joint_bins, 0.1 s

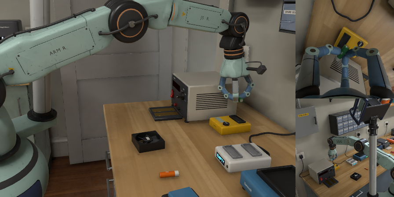R joints -58 58 37 -9 71 -170, 385 609 103, 11 12 -99, -65 -74 -16, 10, tips 0 -19 133, 8 6 131, -8 6 131. Torso joints 254. Camera 642 -308 417, -53 79 -32, 83 55 0

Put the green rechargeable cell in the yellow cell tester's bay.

128 130 127 128 126 128 0 128 128 128 128 128 128 128 128 128 128
